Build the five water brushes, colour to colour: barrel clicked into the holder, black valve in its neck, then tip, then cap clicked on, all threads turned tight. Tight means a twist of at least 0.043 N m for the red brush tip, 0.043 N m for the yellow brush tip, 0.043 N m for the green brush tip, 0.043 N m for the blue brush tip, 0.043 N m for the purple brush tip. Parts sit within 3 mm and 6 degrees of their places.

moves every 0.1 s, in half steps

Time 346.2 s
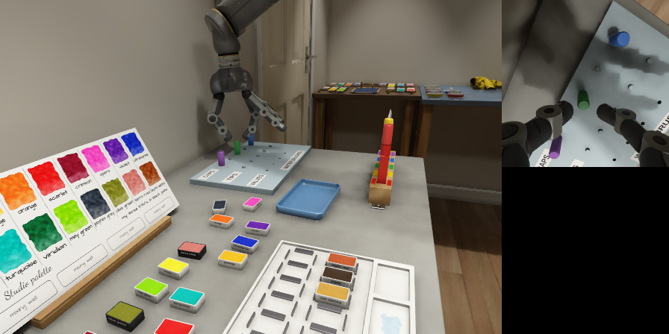C520 R492555477506600500600494504028t500473676i530624657m500524678r470622659e557452414

R501532502t500504500m500497500r500503497
R500526500t500507498i500498502m500489496r500501499
R500518500t500503500i500501500m500497500r500503497
Rt500508498i500498502m500488496r500502498
Rt500516494i500493506m500477490r500499501
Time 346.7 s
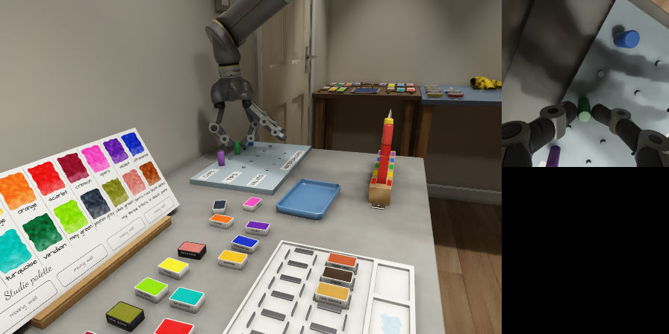C520 R492560477505600500600495504013t500479675i530623659m500516676r470621661e557456415

Rt500499501i500501499m500503502r500505496
Rt500497502m500507503r500505496
Rt500501500i500506494m500498500r500504496
R502500499500498500500t500516494i500500499m500476489r500499501
Rt500528487i500495504m500459477r500493506
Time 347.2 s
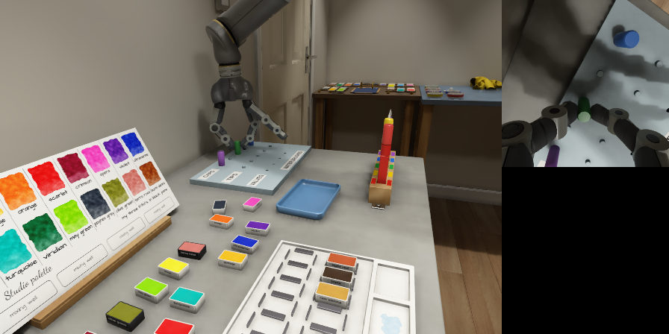C520 R492560477505600500600495505011t500480675i530619662m500515676r470623658e557456414

Rt500530484i500494505m500458474
R500496500500502500500i500494504r500492506
R501480498502502499500t500529485i500495503r500492506
R508462493504498499500t500528486i500496503m500458474r500492506
R528442483507496496500i500493505r500492505
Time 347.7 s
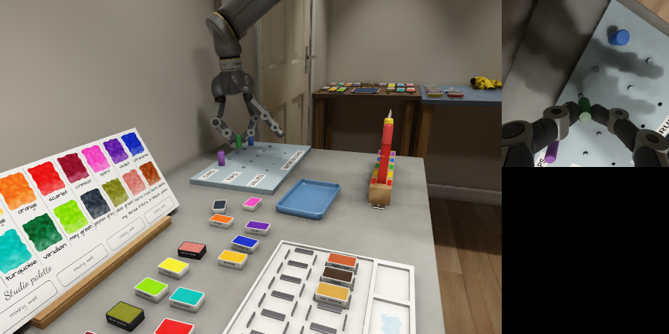C520 R494554476506600503600494505009t500482674i530610669m500515676r470611668e556451412

R546428472513494494500i500493504r500493505
R557422466513494494500i500498501
R565422466513494494500r500495503
R574428467509496495500i500498501r500501499
R580432466507500496500
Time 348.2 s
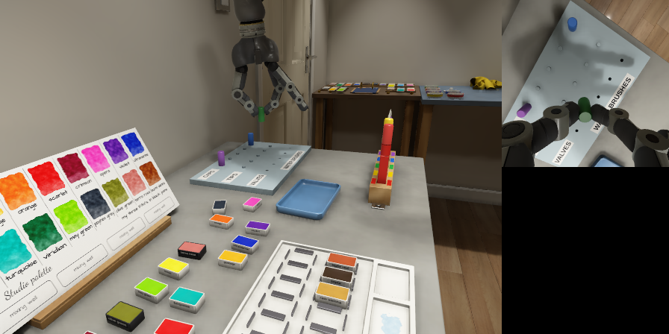C520 R511534468508599513599490509009t500482674i530605672m500515676r470605672e561423393

R583440463506502498500r500499500
R584446460i500497502e548422444
R587454457500502500500i500497501r500495503
R589464455i500498501r500495502
R592474452498502499500
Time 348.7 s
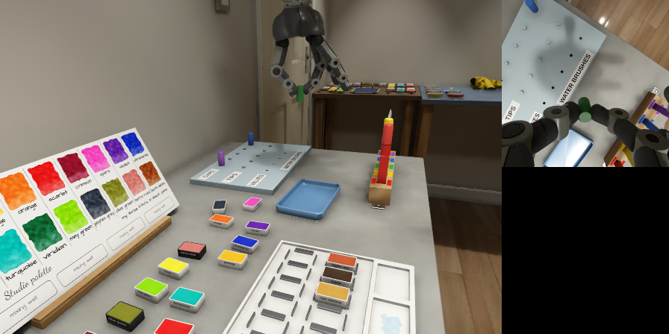C520 R535521456507599515599492507009t500482674i530600674m500515676r470600674e576400379

R593482449496504499500i500498501r500497501
R593488447494504500500r500496502
R592496445492504500500
R589502442490502501500
R588508438490502501500
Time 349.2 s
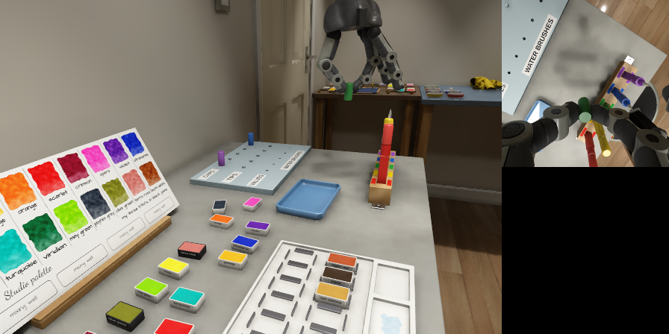C520 R560519440505600508600495505009t500482674i530598675m500515676r470596676e595385374

R585512437489502499500
R578514441489502499500
R558516456491502498500
R535516471493502498500
R516512485
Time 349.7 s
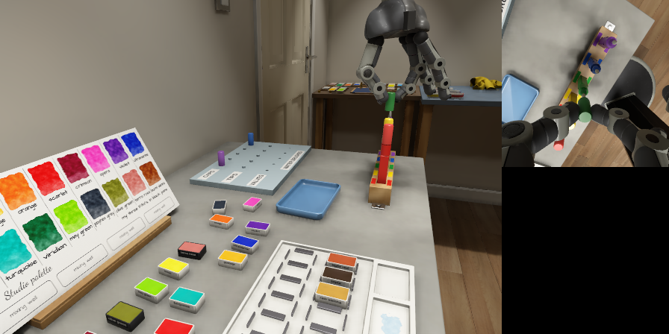C520 R576523428505600501600495504009t500482674i530598675m500515676r470595676e608379375

hold
hold
hold
R499512502498500501500
R497526503
R499536502498500499500
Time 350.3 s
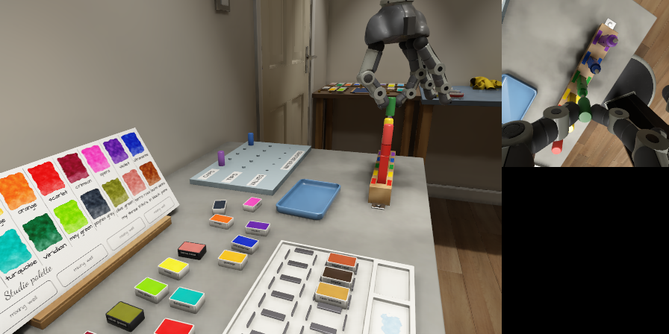C520 R576527428505600500600495504009t500482674i530598675m500515676r470595676e605380376

R500538500
R500532500
R500522500
R501512502
hold
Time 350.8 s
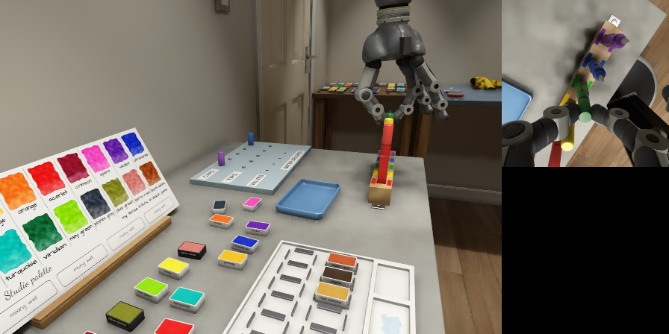C520 R576534428506600499600494504009t500482674i530598675m500515676r470595676e597384378

hold
R500508500
R500516500
R500522500
R502528499
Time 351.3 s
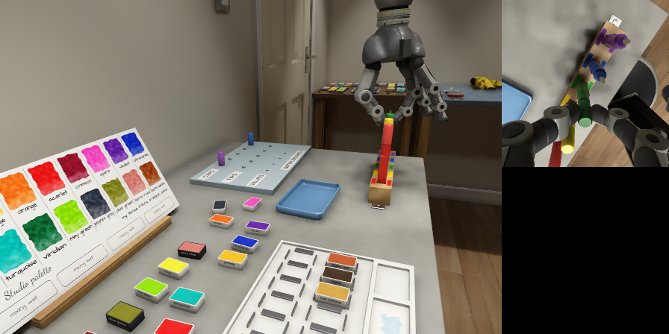C520 R576536428506600499600494504000t500487672i530598675m500509674r470595676e596385379

R499522496i500499500m500464478r500499500
hold
Ri500498500m500466478
Rt500494505i500528481m500510505r500530480
Rt500489505i500521487m500511505r500524486
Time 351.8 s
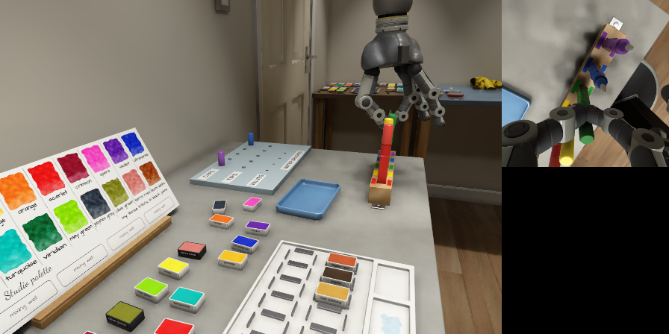C520 R575538429506600500600494504000t500490671i530601673m500508674r470600674e594386380

R500502487i500519487r500520487
R502500491t500488503i500509492m500511503r500509493
R501498496500498500500t500489502m500509501r500507494
R500498500
Rt500494500i500502499m500505500
